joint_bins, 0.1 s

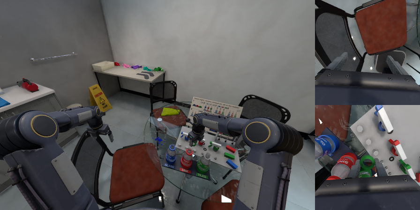R joints -4 42 2 86 -26 57 -22, 534 -174 127, 0 0 -100, 68 -73 0, 39. L joints 18 22 -6 90 -18 61 -16, 445 422 182, 0 0 -100, 0 -100 0, 110. Torso joints 478. Base. Camera 61 13 759, 81 11 -57, 13 -99 0

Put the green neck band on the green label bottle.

130 115 128 138 129 131 125 77 128 128 128 128 128 128 128 255 128 128 128 128
